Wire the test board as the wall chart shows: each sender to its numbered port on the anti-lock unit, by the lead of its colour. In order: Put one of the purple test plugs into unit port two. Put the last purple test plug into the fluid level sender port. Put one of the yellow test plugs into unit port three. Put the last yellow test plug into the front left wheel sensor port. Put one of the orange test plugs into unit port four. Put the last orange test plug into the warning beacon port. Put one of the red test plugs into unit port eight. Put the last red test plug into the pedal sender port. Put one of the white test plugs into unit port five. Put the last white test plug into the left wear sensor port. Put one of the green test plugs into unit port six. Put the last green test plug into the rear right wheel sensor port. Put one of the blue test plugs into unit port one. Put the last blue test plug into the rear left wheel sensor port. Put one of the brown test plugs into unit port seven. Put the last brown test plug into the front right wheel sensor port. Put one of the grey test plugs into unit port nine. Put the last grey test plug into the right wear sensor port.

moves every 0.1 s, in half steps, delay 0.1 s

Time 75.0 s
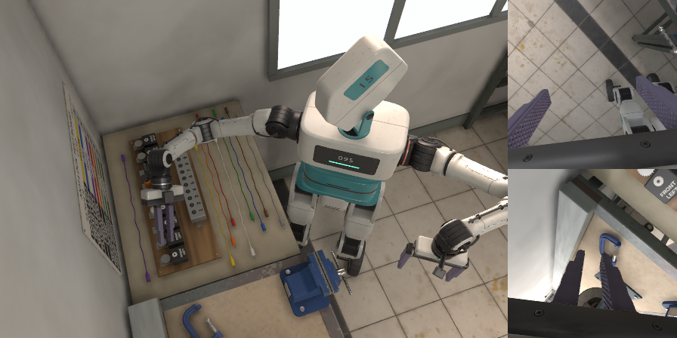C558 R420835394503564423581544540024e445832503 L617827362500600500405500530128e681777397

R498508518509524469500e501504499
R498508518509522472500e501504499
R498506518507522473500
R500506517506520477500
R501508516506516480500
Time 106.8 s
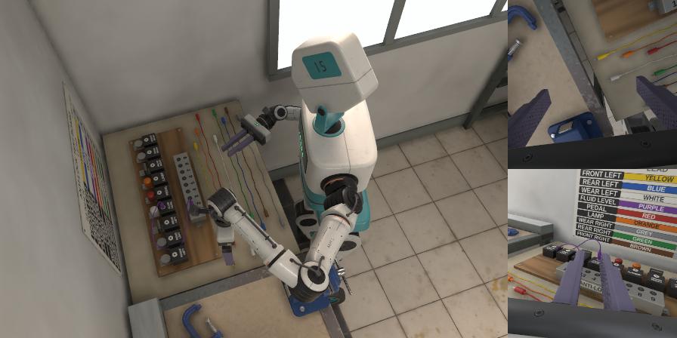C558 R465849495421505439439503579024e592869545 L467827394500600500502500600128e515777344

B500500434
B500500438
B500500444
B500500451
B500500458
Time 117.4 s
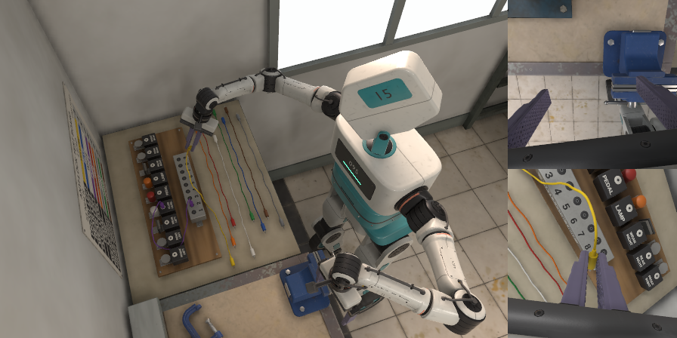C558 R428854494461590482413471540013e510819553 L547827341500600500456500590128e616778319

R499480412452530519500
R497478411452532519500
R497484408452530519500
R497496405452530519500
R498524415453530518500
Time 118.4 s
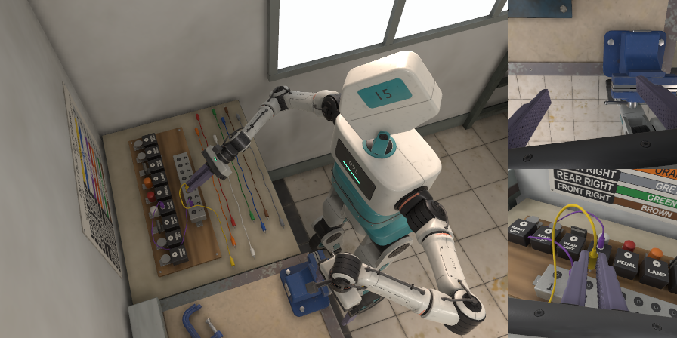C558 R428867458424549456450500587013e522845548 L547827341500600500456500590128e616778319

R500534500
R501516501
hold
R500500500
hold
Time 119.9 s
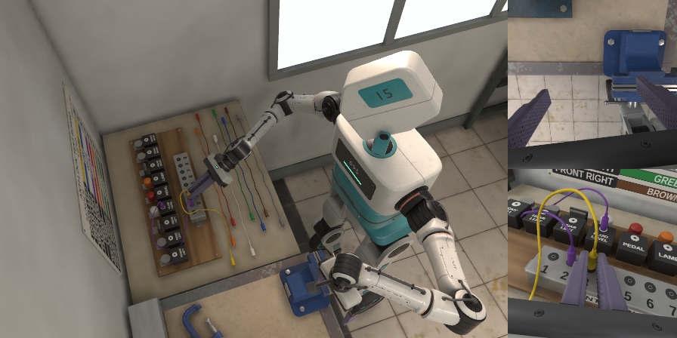C558 R427877458424548456450500587013e524849547 L547827341500600500456500590128e616778319

R506550503
R506542503506500489500
R506540503506500489500
R504520501503500492500
R501500501500500497500
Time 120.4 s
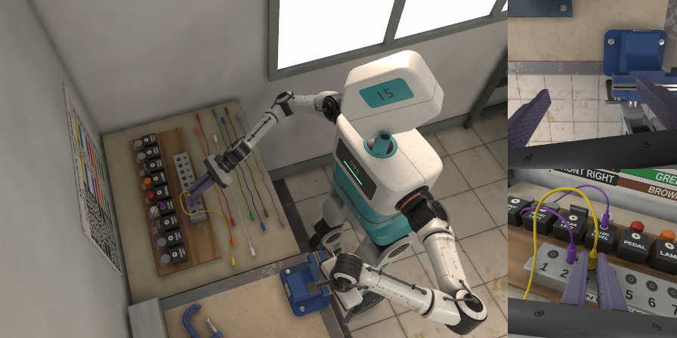C558 R427878458424548456450500587013e524849547 L547827341500600500456500590128e616778319

R501496501
R501494501
hold
hold
R500500500
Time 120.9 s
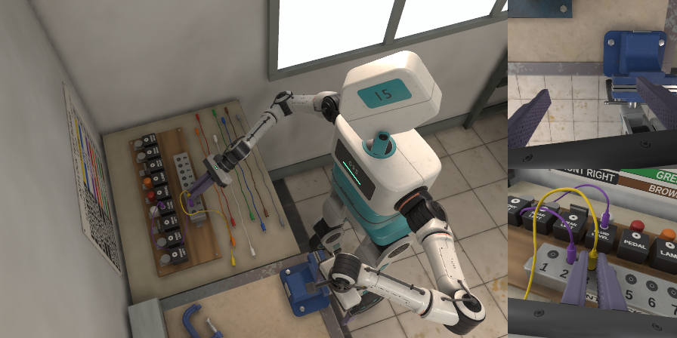C558 R427878458425549456450500586013e524849547 L547827341500600500456500590128e616778319

hold
hold
hold
R501500501500500500510
R501500501500500500508
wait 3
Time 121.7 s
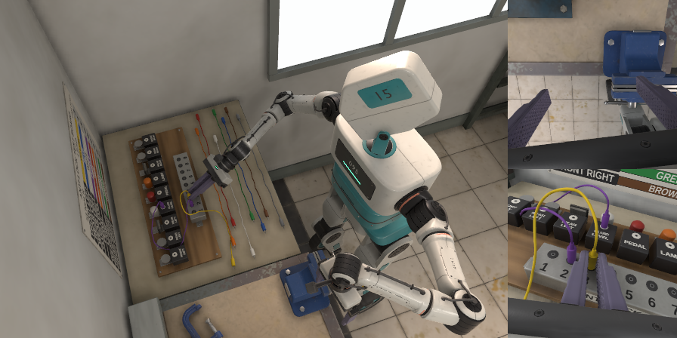C558 R427878458425549456450500586018e524849547 L547827341500600500456500590128e616778319

hold
R500498500
R506478503
R514452509
R524432513497506491500
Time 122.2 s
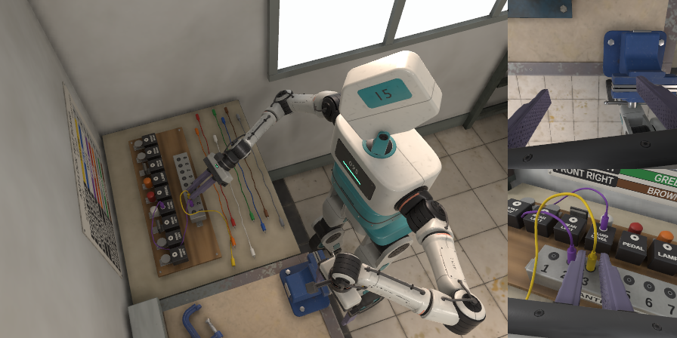C558 R429873459425549456450500587021e524846549 L547827341500600500456500590128e616778319

R531420515490512481500
R537422503484520469500
R541432488479528459500
R543454467480532453500
R545480451478532452500
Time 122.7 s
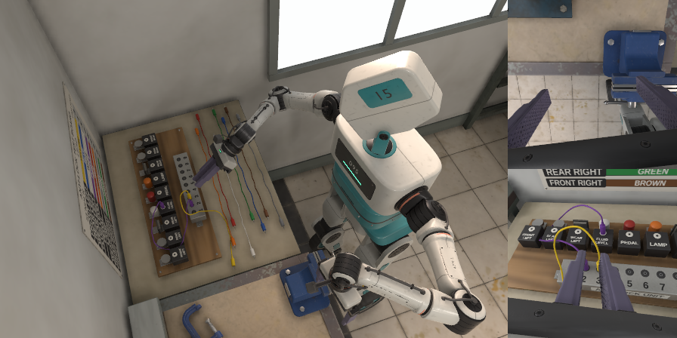C558 R439855458433565463473526593021e515843544 L547827341500600500456500590128e616778319

R540498444478532452500
R536508443478532452500
R533512443478532452500
R532514444477532453500
R532514444478532454500e484506429
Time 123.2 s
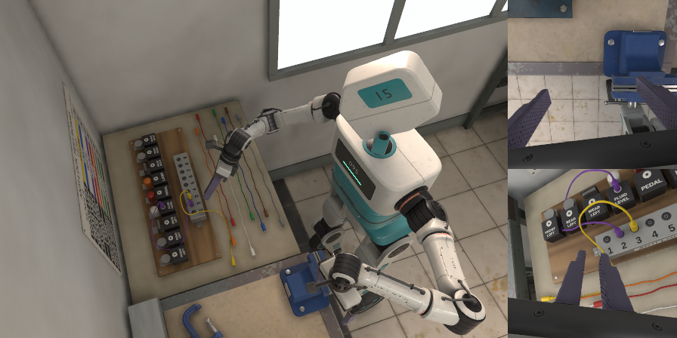C558 R449856443457583464519547586021e506848519 L547827341500600500456500590128e616778319

R531514445478532454500e485498442
R531512445477532453500e487494457
R532514447477532453500e488490473
R532514447477532453500e495496474
R532514447477532453500
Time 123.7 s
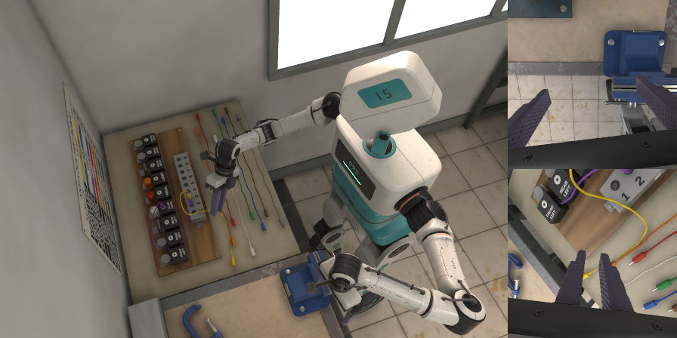C558 R458860428483588456564544563021e502847507 L547827341500600500456500590128e616778319

R532518444477532453500
R532524444477532453500
R531532445478532454500
R528542448478532454500
R519550456479528459500
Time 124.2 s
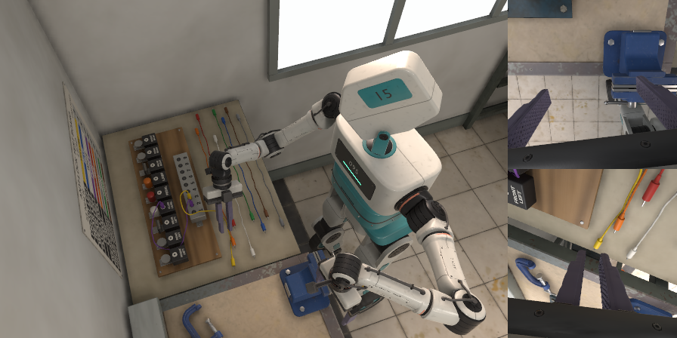C558 R466868413506579439593517532021e509855497 L547827341500600500456500590128e616778319

R512554466484524466500
R506550477488518476500
R504544485492510486500
R502528493
R500510497500502500500
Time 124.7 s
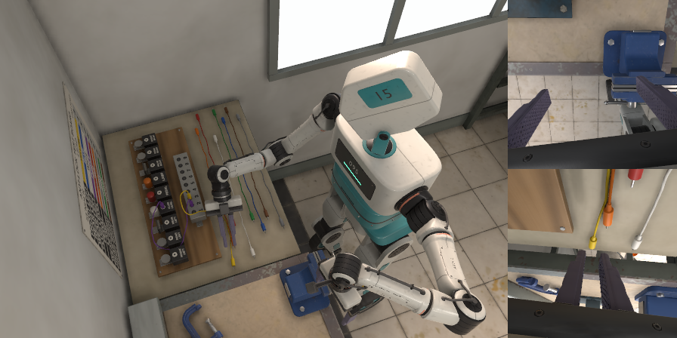C558 R468880407512571430598500517021e516861495 L547827341500600500456500590128e616778319

hold
hold
R505512482
R506524463500498500500
R506532455
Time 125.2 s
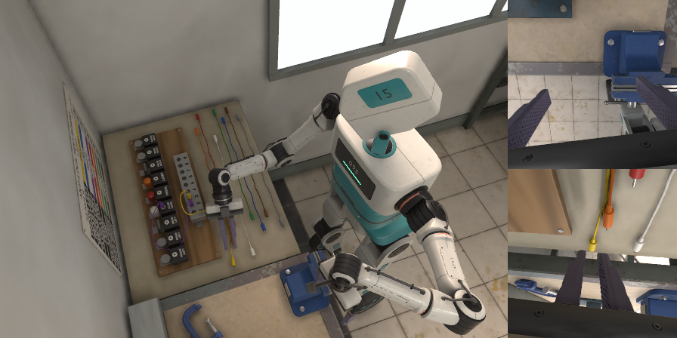C558 R469883403512571430598500517021e517861492 L547827341500600500456500590128e616778319

R505534459
R505532470
R503528483
R502524493500498500500
R501518499
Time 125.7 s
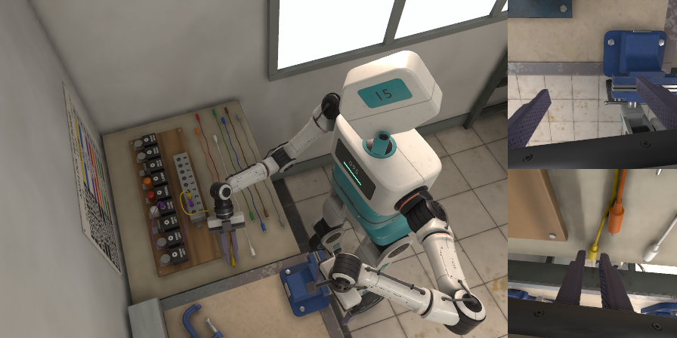C558 R470891396513571431598500518021e518861488 L547827341500600500456500590128e616778319

R500508500
R500504500
hold
hold
R500502500500500500479
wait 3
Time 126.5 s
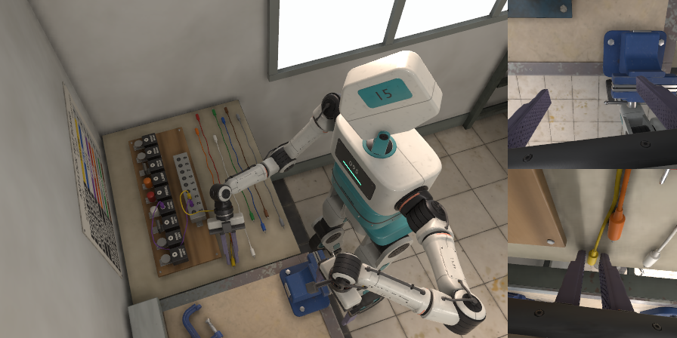C558 R470892396513571430598500519018e518861488 L547827341500600500456500590128e616778319

hold
hold
R499488501
R498462507501500501500
R497434511507492510500
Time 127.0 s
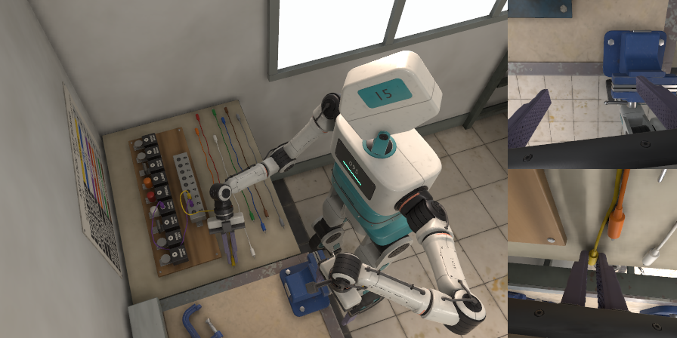C558 R470888396513571431598500519013e518861488 L547827341500600500456500590128e616778319

R497418511517480523500
R493414510525472532500
R486416511529470536500
R472422511529468539500
R459432509530466540500
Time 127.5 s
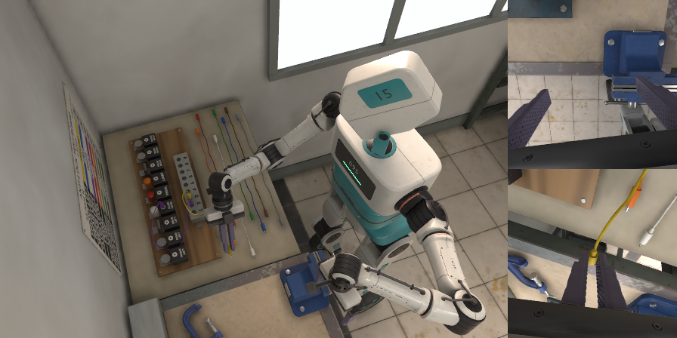C558 R466866399504587451587521544013e504846483 L547827341500600500456500590128e616778319

R446448505530466540500
R438460502530466540500
R432470502530466540500
R431474500530466543500
R428478500530466543500
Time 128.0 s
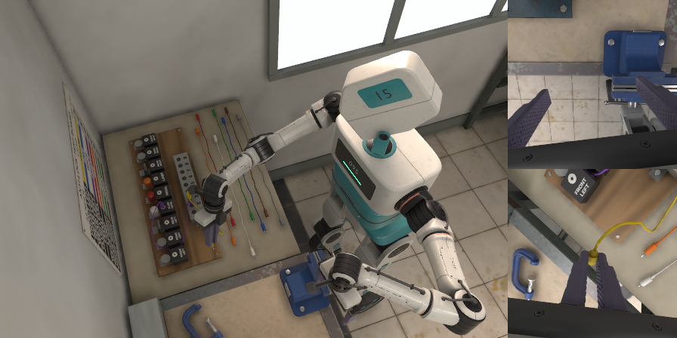C558 R449855400480595476556531577013e496825475 L547827341500600500456500590128e616778319

R428478500530466543500
R428478500529466541500
R426478499529466541500
R424488499529466541500
R422504500529466541500e497494503
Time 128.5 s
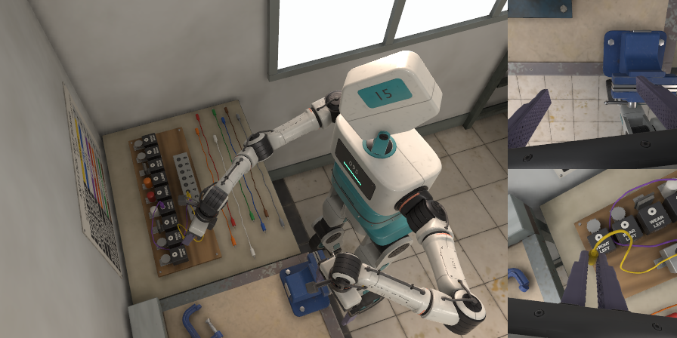C558 R429850401450586491516520597013e495815470 L547827341500600500456500590128e616778319

R434532500529468541500e497514514
R455564499526468539500
R479584498519476529500
R494582500508488514500
R501568499
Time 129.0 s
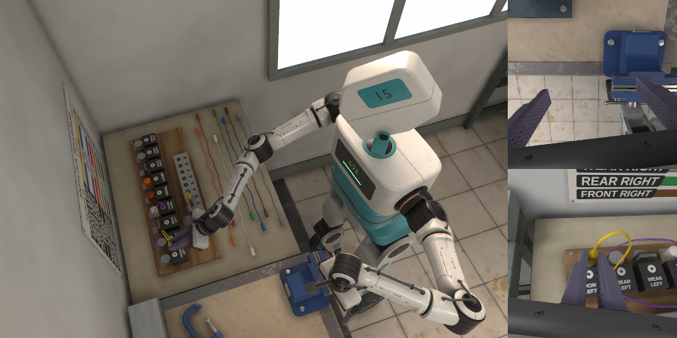C558 R418866401428569493490500600013e496824474 L547827341500600500456500590128e616778319

R500554500
R503536500
hold
R500502500
hold
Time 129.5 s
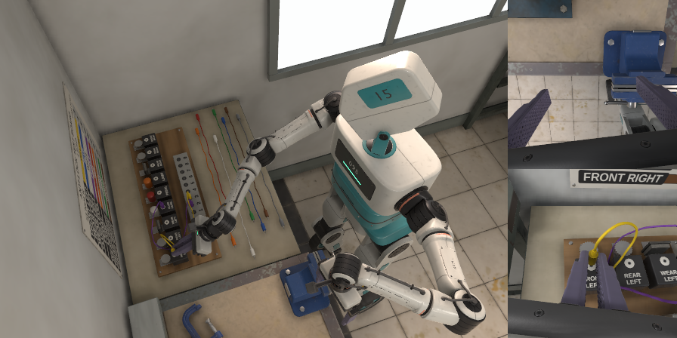C558 R418874401428569493490500600013e497828474 L547827341500600500456500590128e616778319

hold
hold
R500504500501500499500
R501508501
R500510500
R500512500
